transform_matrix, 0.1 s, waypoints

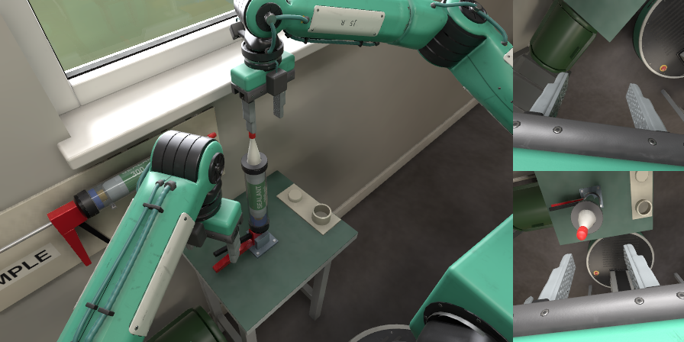R 547 148 442, 0 0 -100, 11 -99 0, 60. L 415 355 341, 1 -1 -100, -80 -60 0, 72. Base. Camera 98 442 844, 60 -36 -71, -55 -83 -5
right matrix: 0.993 0.114 0.005 0.547 0.114 -0.993 0.000 0.148 0.005 0.001 -1.000 0.442; gripper: 0.060
left matrix: 0.600 -0.800 0.009 0.415 -0.800 -0.600 -0.007 0.355 0.011 -0.003 -1.000 0.341; gripper: 0.072
base: 0.000 0.000 0.000

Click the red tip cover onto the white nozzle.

right matrix: 0.994 0.112 0.002 0.511 0.112 -0.994 0.002 0.109 0.002 -0.002 -1.000 0.444
left matrix: 0.600 -0.800 0.009 0.416 -0.800 -0.600 -0.005 0.354 0.010 -0.004 -1.000 0.341
